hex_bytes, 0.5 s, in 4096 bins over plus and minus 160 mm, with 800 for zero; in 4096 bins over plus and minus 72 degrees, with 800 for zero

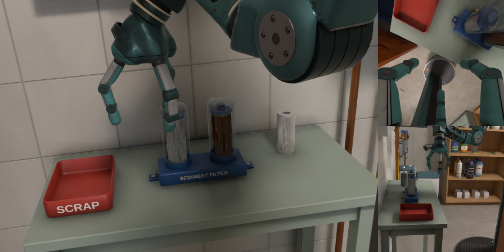R -79 241 619, 0 100 0, 100 0 8, 94, tips 0 -59 153, 46 26 153, -46 27 153. Camera 454, -3 40 92, 100 7 0

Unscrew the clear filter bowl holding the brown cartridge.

C5FBEE74D7BE7D5C99A4D8009087DA6CE7467A79347517A6
